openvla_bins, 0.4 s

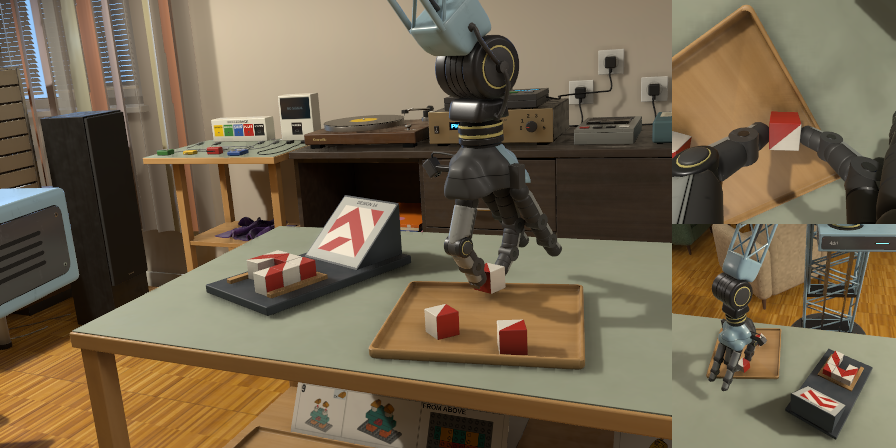R 216 60 1031, 12 96 27, 77 -26 58, 28, tips 0 -26 176, 30 113 166, 0 25 178, -30 110 169. Camera 380, -9 -97 -25

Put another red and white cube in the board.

79 107 137 123 75 115 22 128 128 128 128 124 131 128 127 128 128 126 130
